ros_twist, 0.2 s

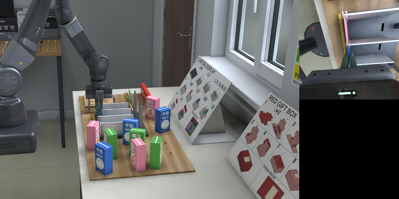R 430 65 881, 0 0 -100, 100 -1 0, 3. Base. Camera 285 -1617 1575, 20 92 -35, 98 -20 2

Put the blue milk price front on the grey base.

twist: {linear: {x: -0.002, y: 0.001, z: 0.000}, angular: {x: -0.01, y: 0.01, z: 0.00}}
gripper: {position: 0.025}
cmd_vel: {linear: {x: 0.000, y: 0.000}, angular: {z: 0.00}}
